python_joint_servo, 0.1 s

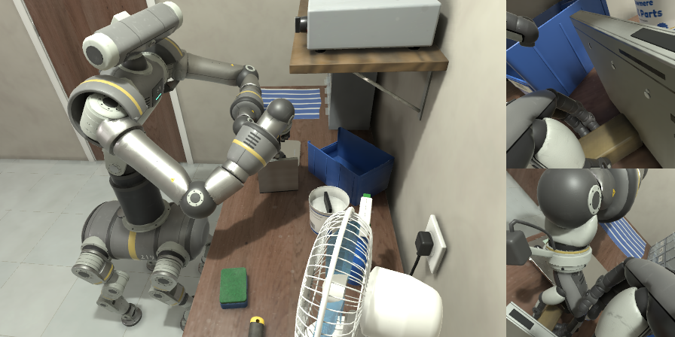R joints 77 27 -44 99 85 -93 -41, 590 -37 150, 1 -3 -100, -16 99 -3, 34, tips 13 0 104, 17 46 104, 4 47 104, -8 34 56, -18 33 49. L joints 89 29 -94 115 25 -79 108, 586 -18 25, 5 -26 -97, -99 -15 -1, 27, tips 13 -20 104, 20 -60 105, 5 -59 105, -8 -36 47, -18 -35 43. Torso joints 179. Camera 697 -912 763, -17 77 -61, 99 15 -8
right.servo_j([1.342, 0.465, -0.765, 1.730, 1.481, -1.624, -0.708])
right.gripper.move(0.034)
right.move_thumb(0.013, 0.000, 0.104)
right.move_index(0.017, 0.046, 0.104)
right.move_middle(0.004, 0.047, 0.104)
right.move_ring(-0.008, 0.034, 0.056)
right.move_little(-0.018, 0.033, 0.049)
left.servo_j([1.557, 0.499, -1.645, 2.006, 0.442, -1.371, 1.885])
left.gripper.move(0.027)
left.move_thumb(0.013, -0.020, 0.104)
left.move_index(0.020, -0.060, 0.105)
left.move_middle(0.005, -0.059, 0.105)
left.move_ring(-0.008, -0.036, 0.047)
left.move_little(-0.018, -0.035, 0.043)
torso.move(0.179)

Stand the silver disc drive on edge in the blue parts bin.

right.servo_j([1.342, 0.515, -0.752, 1.721, 1.532, -1.618, -0.757])
right.gripper.move(0.041)
right.move_thumb(0.013, 0.010, 0.104)
right.move_index(0.020, 0.061, 0.105)
right.move_middle(0.006, 0.062, 0.105)
right.move_ring(-0.008, 0.034, 0.055)
left.servo_j([1.558, 0.499, -1.644, 2.006, 0.444, -1.372, 1.884])
left.gripper.move(0.012)
left.move_thumb(0.015, -0.040, 0.098)
left.move_index(0.019, -0.051, 0.103)
left.move_middle(0.005, -0.050, 0.103)
left.move_ring(-0.009, -0.035, 0.047)
torso.move(0.178)
